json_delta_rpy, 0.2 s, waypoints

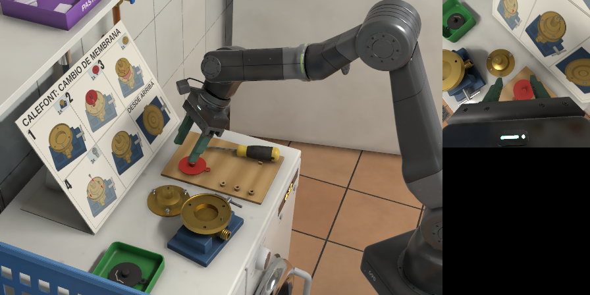R 492 -405 90, 50 4 -86, 8 -100 0, 60. Camera 923 725 1152, -31 -68 -66, -91 40 1

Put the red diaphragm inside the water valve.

{"arm": {"position": {"x": -17.4, "y": -17.3, "z": -10.3}, "rotation": {"roll": 0.1, "pitch": 0.4, "yaw": -0.4}}}
